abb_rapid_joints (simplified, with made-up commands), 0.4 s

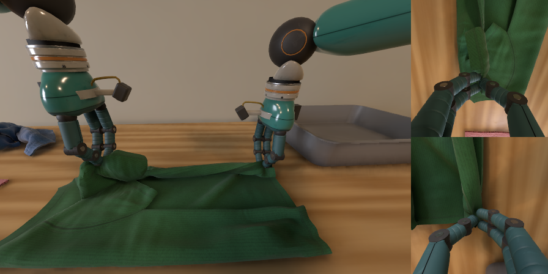R joints 83 55 -78 98 83 -77 62, 480 -167 42, 1 0 -100, 100 0 1, 0, tips 0 -10 146, 12 3 146, -12 3 148. L joints 86 62 -76 110 -93 81 -114, 442 184 91, 0 0 -100, -100 1 0, 0, tips 0 7 146, 12 -5 146, -12 -5 147. Torso joints 467. Base. Head -3 27. Camera 199 -6 246, 89 -5 -45, -6 -100 0
T_ROB_R: MoveAbsJ [83.2,54.6,-77.9,98.3,82.9,-77.1,62.0], v10, fine, tool0;
T_ROB_R: g_MoveTo 0.0;
T_ROB_R: Set_thumb [0.0,-10.3,145.7];
T_ROB_R: Set_index [11.5,3.5,146.0];
T_ROB_R: Set_middle [-11.5,3.2,147.6];
T_ROB_L: MoveAbsJ [85.9,62.3,-75.8,109.6,-92.7,81.1,-114.3], v10, fine, tool0;
T_ROB_L: g_MoveTo 0.0;
T_ROB_L: Set_thumb [0.0,7.2,145.8];
T_ROB_L: Set_index [11.5,-5.0,146.4];
T_ROB_L: Set_middle [-11.5,-4.6,147.3];
Set_torso [467.0];
Set_base [0.0,0.0,0.0];
Set_head [-3.4,26.6];

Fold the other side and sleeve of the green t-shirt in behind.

T_ROB_R: MoveAbsJ [82.4,55.3,-78.1,100.5,82.1,-76.8,63.5], v30, fine, tool0;
T_ROB_R: Set_thumb [0.0,3.6,139.1];
T_ROB_R: Set_index [11.5,-4.9,141.5];
T_ROB_R: Set_middle [-11.5,-9.6,141.6];
T_ROB_L: MoveAbsJ [82.2,63.5,-77.4,116.4,-97.3,78.6,-109.0], v150, fine, tool0;
T_ROB_L: Set_thumb [0.0,-7.7,138.4];
T_ROB_L: Set_index [11.5,3.9,142.0];
T_ROB_L: Set_middle [-11.5,7.9,141.6];
